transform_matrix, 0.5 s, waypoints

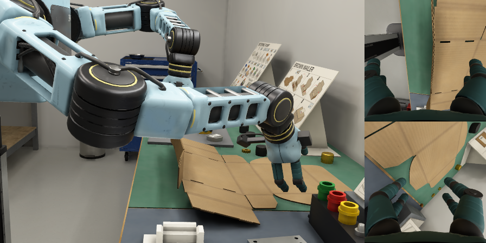R 632 -154 83, 49 50 -72, 24 71 66, 72, tips 18 -44 131, 19 44 131, -19 45 131, -19 -45 131. L 379 69 116, -10 0 -99, 99 0 -10, 112, tips 19 86 119, 19 -87 118, -19 -87 118, -19 87 118. Base. Camera 313 -927 357, 9 97 -22, 100 -8 4
right matrix: -0.840 0.244 0.485 0.632 0.494 0.714 0.496 -0.154 -0.226 0.656 -0.720 0.083; gripper: 0.072; thumb: 0.018 -0.044 0.131; index: 0.019 0.044 0.131; middle: -0.019 0.045 0.131; ring: -0.019 -0.045 0.131
left matrix: 0.004 0.995 -0.102 0.379 1.000 -0.005 -0.001 0.069 -0.002 -0.102 -0.995 0.116; gripper: 0.112; thumb: 0.019 0.086 0.119; index: 0.019 -0.087 0.118; middle: -0.019 -0.087 0.118; ring: -0.019 0.087 0.118
base: 0.000 0.000 0.000

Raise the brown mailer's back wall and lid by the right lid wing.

right matrix: -0.838 0.237 0.491 0.647 0.493 0.715 0.496 -0.148 -0.234 0.658 -0.716 0.048; gripper: 0.045; thumb: 0.018 -0.029 0.130; index: 0.019 0.028 0.130; middle: -0.019 0.029 0.130; ring: -0.019 -0.029 0.130
left matrix: -0.009 0.996 -0.084 0.393 1.000 0.009 -0.001 0.056 0.000 -0.084 -0.996 0.081; thumb: 0.019 0.072 0.128; index: 0.019 -0.071 0.129; middle: -0.019 -0.071 0.129; ring: -0.019 0.071 0.129
